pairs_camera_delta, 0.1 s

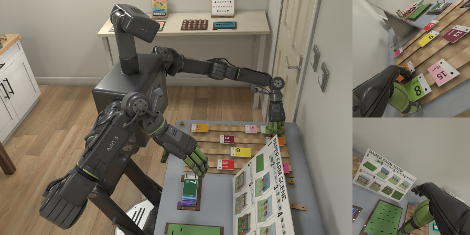R 21 127 876, 7 78 63, 95 13 -27, 96, tips 15 -12 123, 21 106 124, 4 106 125, -13 107 122, -28 104 102. L 467 57 1548, 8 79 61, 13 -62 78, 66, tips 15 -7 124, 24 -87 125, 7 -87 125, -10 -41 65, -22 -39 59. Base. Camera 1069, -7 -78 -63

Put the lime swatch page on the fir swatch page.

R: position x=+0 y=+0 z=+0 | L: position x=+0 y=+1 z=+1 grip=-1 thumb thumb_x=+0 thumb_y=+0 thumb_z=+0 index index_x=+0 index_y=-1 index_z=+0 middle middle_x=+0 middle_y=+0 middle_z=+0 ring ring_x=+0 ring_y=+0 ring_z=-1 little little_x=+1 little_y=+0 little_z=+0 | base forward=+0 left=+0 turn_left=+0.0
